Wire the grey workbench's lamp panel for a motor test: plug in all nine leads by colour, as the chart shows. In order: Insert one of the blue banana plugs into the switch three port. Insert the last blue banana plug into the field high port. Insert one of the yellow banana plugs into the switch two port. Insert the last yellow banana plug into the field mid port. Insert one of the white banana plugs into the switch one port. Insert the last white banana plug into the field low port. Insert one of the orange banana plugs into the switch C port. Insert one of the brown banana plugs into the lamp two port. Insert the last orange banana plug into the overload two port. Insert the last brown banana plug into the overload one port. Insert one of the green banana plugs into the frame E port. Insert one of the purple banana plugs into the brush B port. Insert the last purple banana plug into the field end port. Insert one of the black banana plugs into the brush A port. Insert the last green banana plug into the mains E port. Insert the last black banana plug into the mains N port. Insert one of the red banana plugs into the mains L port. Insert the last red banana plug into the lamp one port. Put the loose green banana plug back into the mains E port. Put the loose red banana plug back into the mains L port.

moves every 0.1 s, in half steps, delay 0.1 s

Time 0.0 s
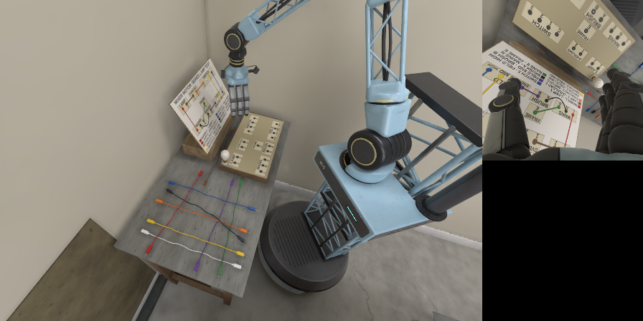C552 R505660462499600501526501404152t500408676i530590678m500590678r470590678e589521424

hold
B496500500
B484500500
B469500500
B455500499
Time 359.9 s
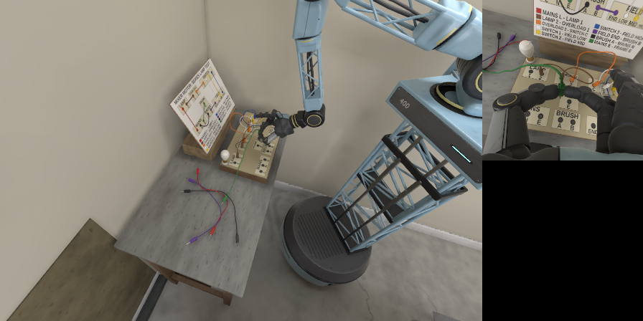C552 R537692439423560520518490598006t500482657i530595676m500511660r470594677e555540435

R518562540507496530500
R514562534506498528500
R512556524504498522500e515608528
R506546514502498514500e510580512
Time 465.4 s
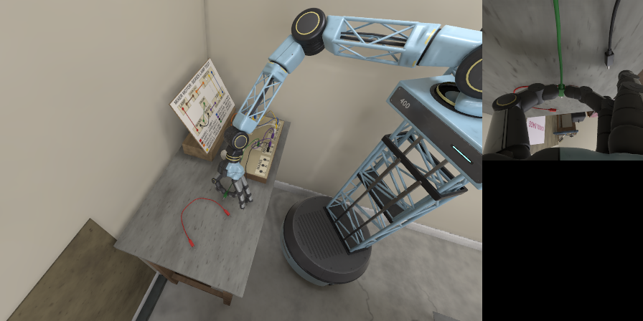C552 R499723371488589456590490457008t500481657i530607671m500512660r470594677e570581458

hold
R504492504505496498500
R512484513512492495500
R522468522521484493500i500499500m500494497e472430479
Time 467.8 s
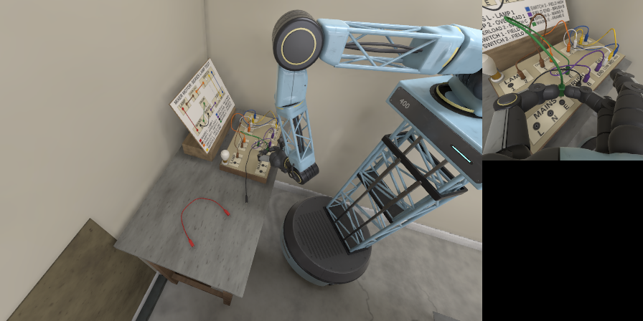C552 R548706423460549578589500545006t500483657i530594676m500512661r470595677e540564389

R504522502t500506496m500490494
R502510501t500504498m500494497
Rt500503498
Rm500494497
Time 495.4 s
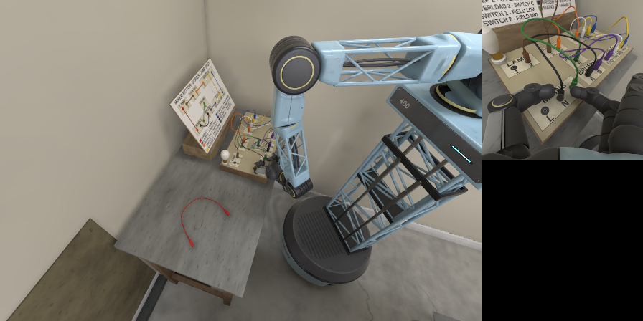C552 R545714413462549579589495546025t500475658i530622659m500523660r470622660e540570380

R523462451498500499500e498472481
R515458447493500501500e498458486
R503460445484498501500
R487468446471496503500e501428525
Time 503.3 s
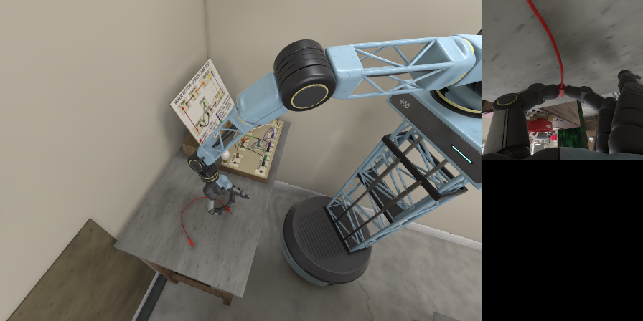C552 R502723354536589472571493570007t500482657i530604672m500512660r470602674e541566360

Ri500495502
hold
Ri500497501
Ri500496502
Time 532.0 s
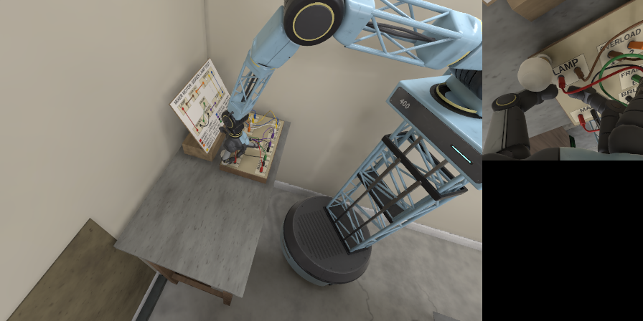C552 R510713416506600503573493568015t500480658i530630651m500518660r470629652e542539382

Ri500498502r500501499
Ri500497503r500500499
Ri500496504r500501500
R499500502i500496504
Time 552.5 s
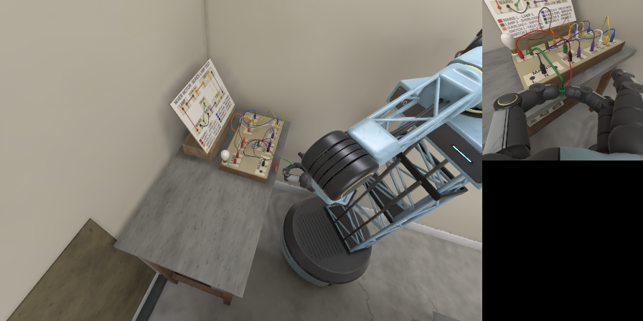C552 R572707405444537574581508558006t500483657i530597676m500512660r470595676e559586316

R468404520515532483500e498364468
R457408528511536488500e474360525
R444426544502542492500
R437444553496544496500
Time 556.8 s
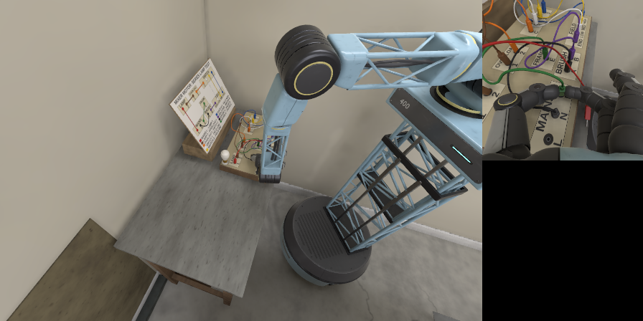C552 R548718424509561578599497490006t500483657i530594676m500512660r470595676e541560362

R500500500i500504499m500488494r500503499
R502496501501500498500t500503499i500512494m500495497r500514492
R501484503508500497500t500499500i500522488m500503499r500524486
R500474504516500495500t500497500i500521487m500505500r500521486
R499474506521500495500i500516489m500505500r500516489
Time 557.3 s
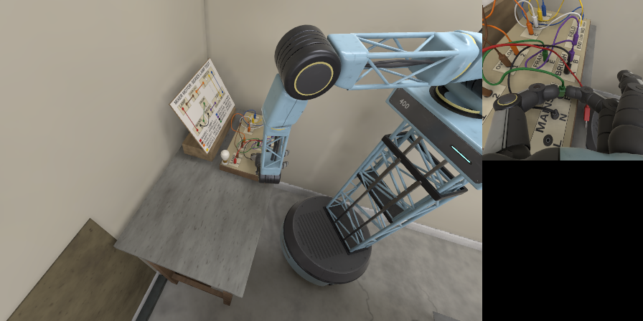C552 R548715424510557581599496490010t500482657i530614666m500515660r470617664e541560360

R500484509521500495500i500511491r500507494
R499494506515498496500r500508492
Rm500501500r500505496
Rt500500501m500499500r500504496
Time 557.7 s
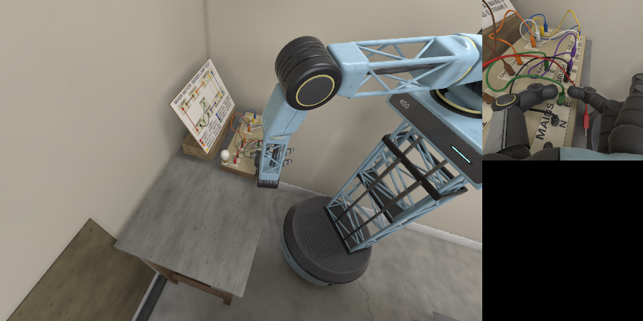C552 R548713426511548587599495490015t500480657i530624658m500518660r470622660e542564357

Rm500499500
Rr500502498
hold
hold
Rt500503500m500496500
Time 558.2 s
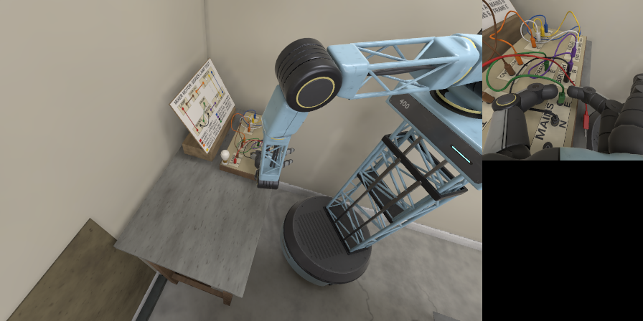C552 R548713426511548587599495491014t500480658i530624657m500518660r470625656e542564357

Rt500505500m500495500
Rm500495500
Rt500504500m500495500
Rt500504500m500495500
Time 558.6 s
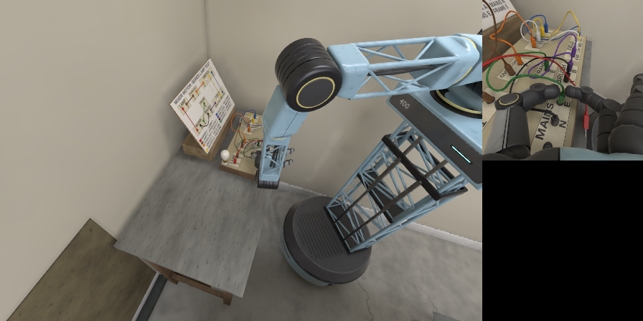C552 R548713426511548587599495491005t500484658i530624657m500512660r470625657e542564357

Rt500504500m500495500
Rt500501499m500497498r500499501
Rt500506496i500495504m500489494r500494505
Rt500511493i500493506m500482489r500493506
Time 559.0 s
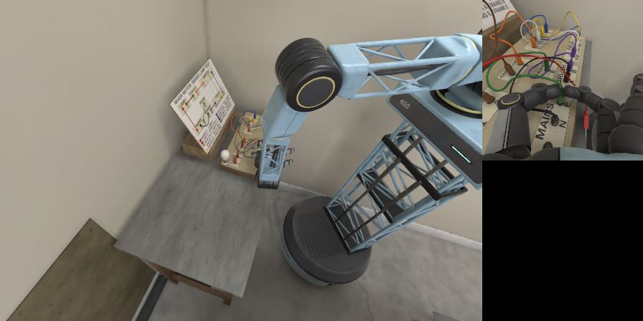C552 R548713426511548587599495491001t500486658i530623658m500510660r470624658e542564357

Rt500513492i500492506m500479487r500493506
Ri500492506m500480487r500492506
Ri500492506r500492506
R500504500t500509495i500492505m500485491r500492506
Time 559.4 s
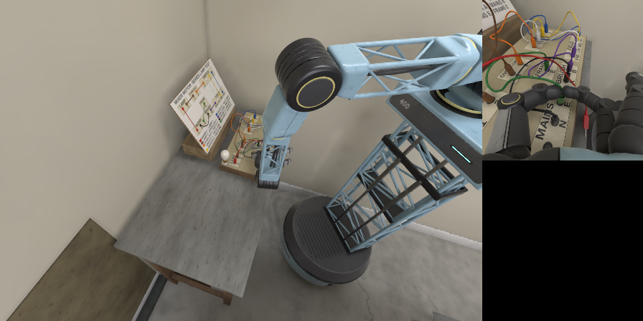C552 R548713426511548587599495491000t500487657i530614666m500508659r470614666e542564357

R500508500t500506497i500492505m500490495r500492505
R500512500i500492505m500489494r500492505e499510511
R500514500t500508495i500492505m500486492r500492505e499512511
R499516502t500510495i500492505m500484491r500492504e500514504
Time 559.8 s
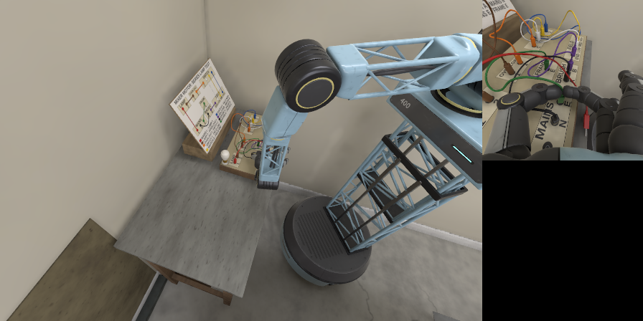C552 R548714425511548587599495491000t500487657i530604672m500509660r470605672e542565358

R502518501t500511494i500492504m500482489
R502516501t500512493m500480488
Rt500513492m500478486r500496502
Ri500497501r500496502
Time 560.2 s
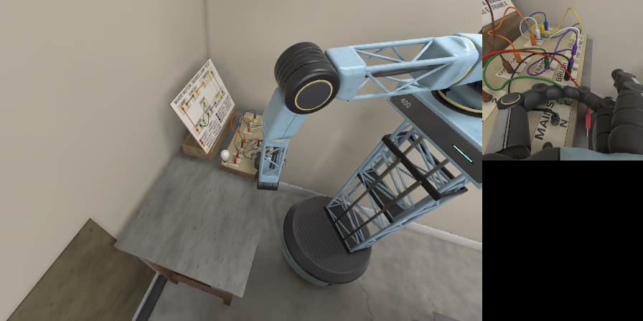C552 R548715426511548587599495491000t500487657i530596676m500509659r470598675e542566358

hold
hold
hold
R500512500
R500516500
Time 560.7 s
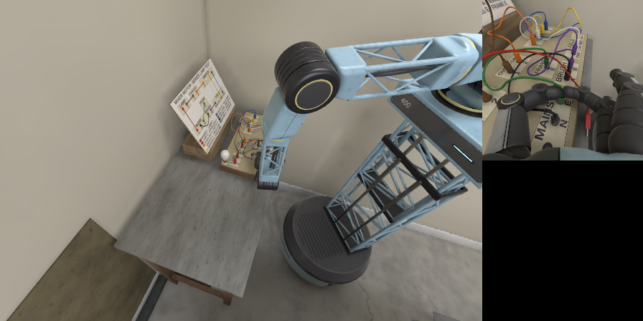C552 R548715426511548587599495491000t500487656i530594676m500509659r470595676e542566358

hold
hold
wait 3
Rt500511494i500503499m500481489r500502499
R500512500t500502498i500514493m500493495r500514492
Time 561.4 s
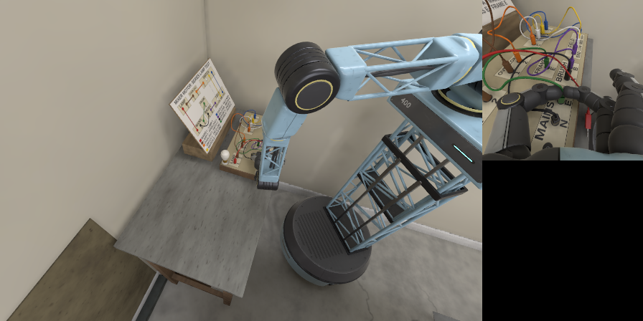C552 R548715426510549587599495491000t500487656i530595676m500509659r470595676e542567358

R500508500t500492501i500519489m500507500r500524486
R500504500t500489503i500521487m500512502r500522486
R501498498t500488503i500518487m500513502r500516489
R502488496t500492501i500512490r500506495
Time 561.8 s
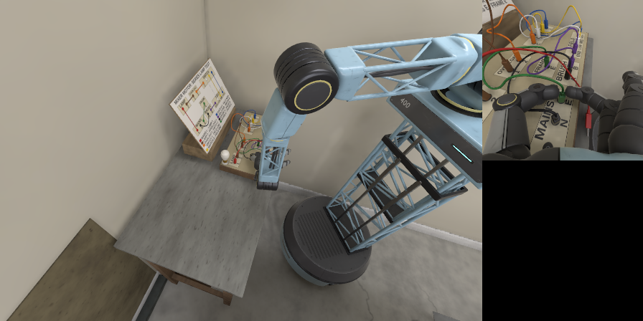C552 R548716426511548587599495491017t500479658i530618663m500519660r470618663e542567358

R500480491t500497500i500507494m500503500r500505496
R497474483r500504496
R495464475r500502498
R495452470r500503497
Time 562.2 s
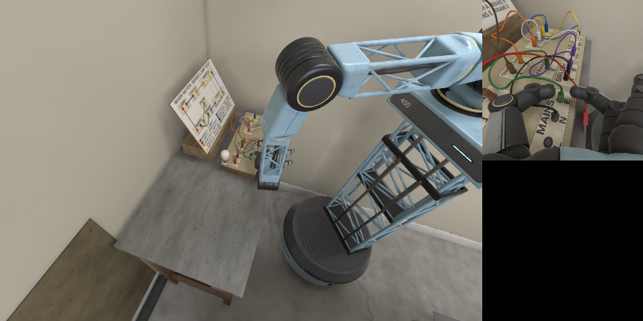C552 R547710422511548587599495491024t500476658i530625657m500522660r470622660e542561356

R497442471500500500500
R496440473e504440496
R497452479r500504496e504454496
R498468486e504470497
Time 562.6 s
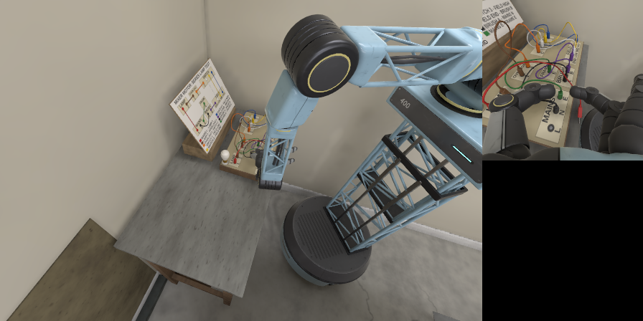C552 R547699417510549587599495491023t500476658i530625657m500522660r470622659e543550354

R499484493
hold
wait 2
R500500500
hold
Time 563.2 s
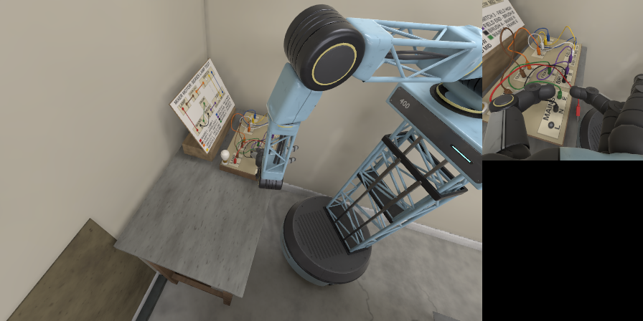C552 R547697416511548587599495491023t500476658i530625657m500522660r470622659e543548353

hold
R504498500494502499500
R507494499485504499500
R514490498474508498500
R520488497462512499500
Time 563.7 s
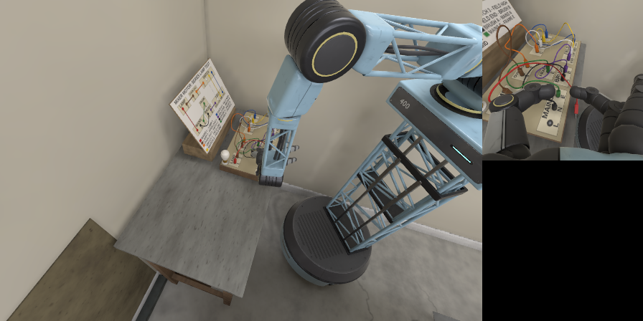C552 R548696415513556582599493489023t500476658i530625657m500522660r470622659e543542359

R522486496454518502500
R523484498449524503500e519402626
R523486498447526507500e527410628
R521486497450526511500e533422629
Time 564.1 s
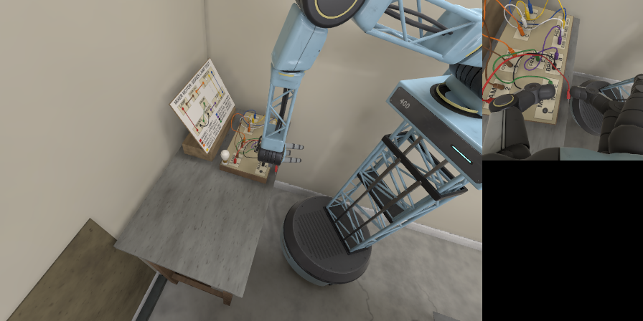C552 R553694414522579557597489478023t500476658i530625657m500522660r470622659e546524380

R521488495453524512500e539434632
R519490498455524513500
R519494498456526516500
R521496499457528519500
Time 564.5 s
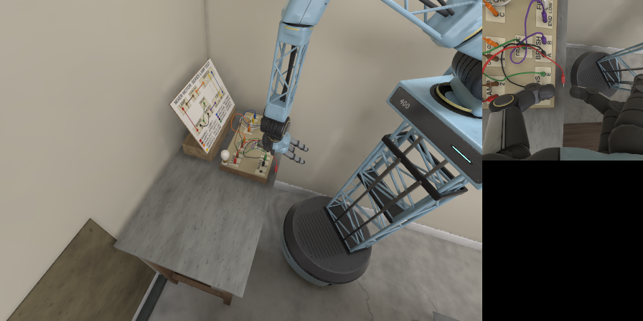C552 R557692413522594527593489465023t500476658i530625657m500522660r470622659e553512405

R523500498455530522500
R523506503458526526500
R528510503462522526500
R526514497472514520500
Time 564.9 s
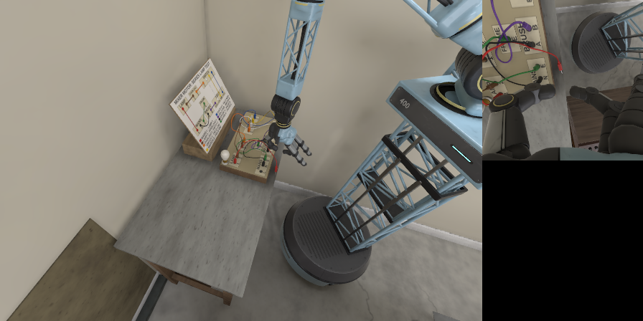C552 R561693412509600496587491452023t500476658i530625657m500522660r470622659e560509422

R521512497483508516500
R518512500488504514500
R514510503490502515500
R522516505493498519500
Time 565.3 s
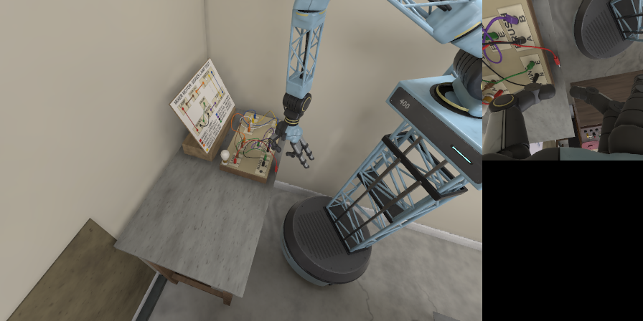C552 R565695412498599486586494449023t500476658i530625657m500522660r470622659e555512411

R530524506495492527500
R532534503501484534500
R530540506510478539500
R526544511515478541500
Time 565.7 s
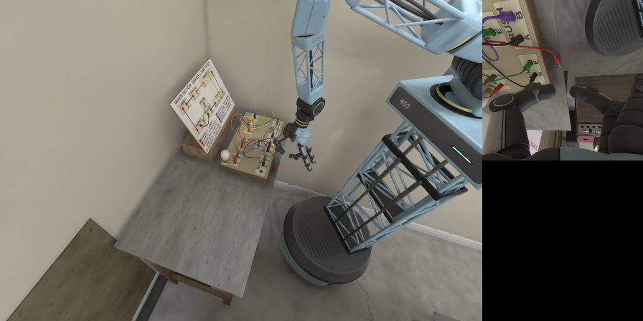C552 R570701413479596483589512457023t500476658i530625657m500522660r470622660e546529399

R518544509517478542500e468636475
R512544508519480543500e478640491
R511544510523478543500e487648495
R511542510526476542500
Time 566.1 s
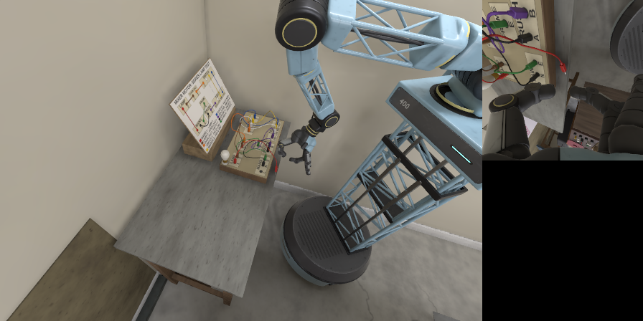C552 R572710415454588489587542474023t500476658i530625657m500522660r470622660e541556395

R508538506527470536500
R507534504529466528500
R502528501529462522500
R500526500528460516500
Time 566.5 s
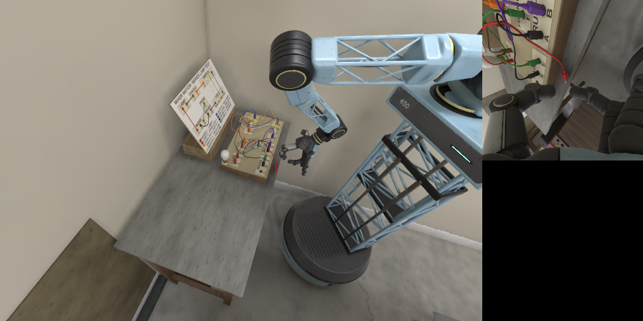C552 R572716417438578492578562503023t500476658i530625657m500522660r470622660e541579389

R493526501523466512500e508574435
R487528498517476506500e512566423
R481528497509488505500e512556419
R482526495504496502500e514546429
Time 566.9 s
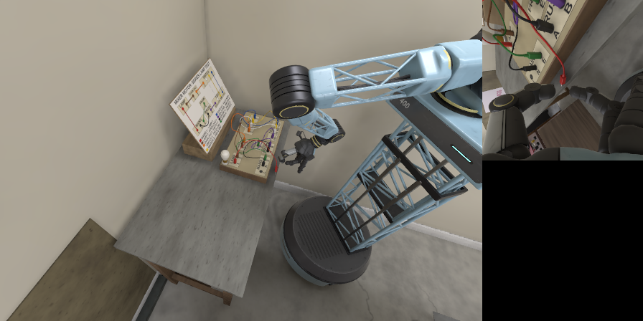C552 R570721417435575489572565525023t500476658i530625657m500522660r470622660e544593374

R483520498e512534445
R489514499e509522464
Re505512478
R498502499
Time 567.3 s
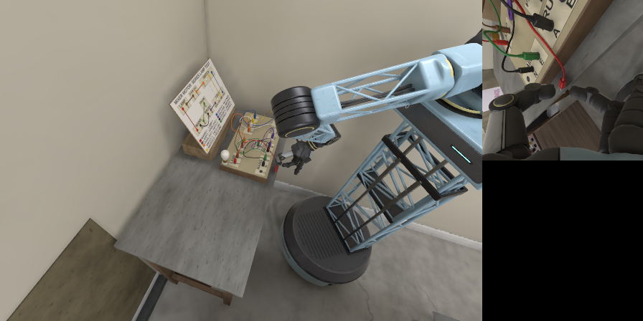C552 R568724416435575489571565526023t500476658i530625657m500522660r470622660e546598366

hold
hold
hold
R497504505498502504500e504512502
R494508512499506506500e509524496
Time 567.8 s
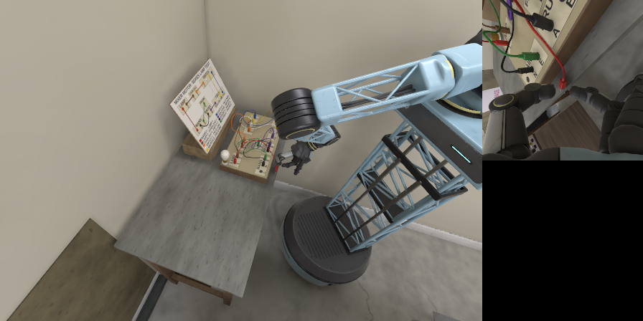C552 R567724416435575490571565526023t500476658i530625657m500522660r470622660e546599365

R491514518498508508500e513536487
R487518516496508507500e516542477
R487516509497506505500e516536472
R488514505e514526469
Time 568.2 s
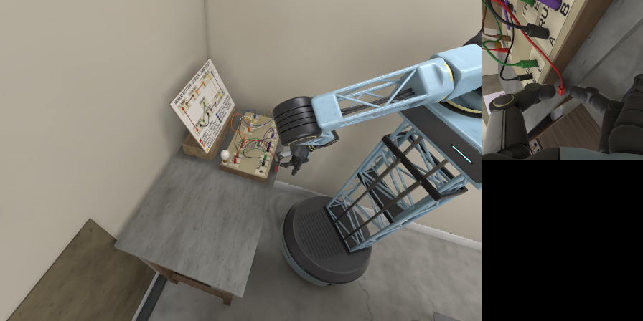C552 R565727419431572491569569520023t500476658i530625657m500522660r470622660e549606362

R491510500e511518470
R494508499e511516474
Re506508483
hold
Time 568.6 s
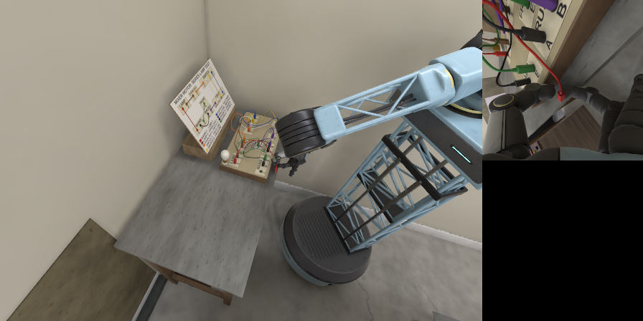C552 R563729420431572491569569520023t500476658i530625657m500522660r470622660e551609357

hold
hold
hold
R497502501t500503500m500497500r500503497e506508488
R496504500t500505500m500495500e511514479
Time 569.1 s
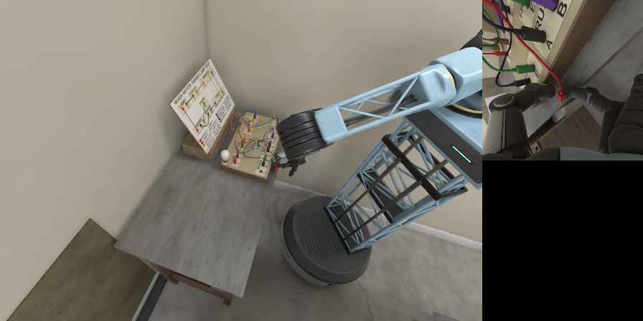C552 R563729420431572492569569520022t500476658i530625657m500521660r470622660e552610356

Re509512482
Rt500504500m500496501
Rt500503500m500496501
Rt500503500m500496501
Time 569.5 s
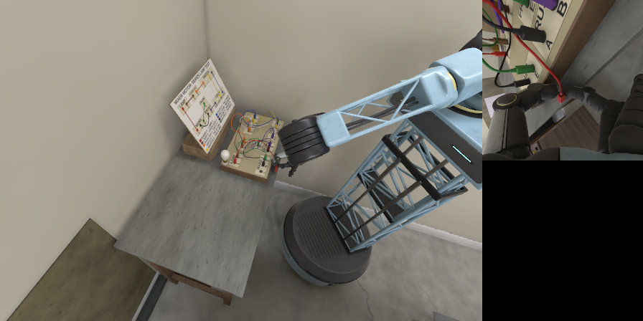C552 R563730420431572492569569520012t500481658i530625657m500516659r470621660e553611353

Rt500504500m500496501
Rt500504500m500496501
Rt500504499m500495500
Rt500504499m500495500
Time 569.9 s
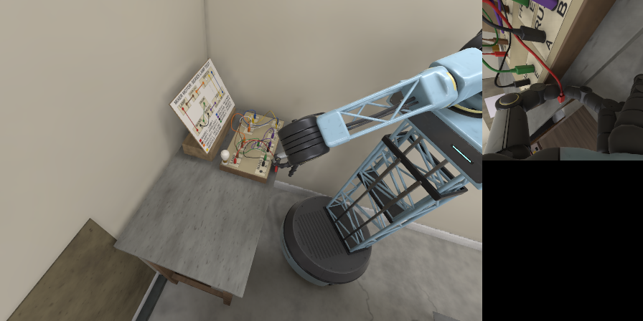C552 R563730420431572492569569520003t500485658i530625657m500511660r470621660e553611353

Rt500500499m500499499
Rt500503498i500497502m500494497r500502498
Rt500507496i500493506m500489494r500498501
Rt500508496i500493506m500488494r500494504
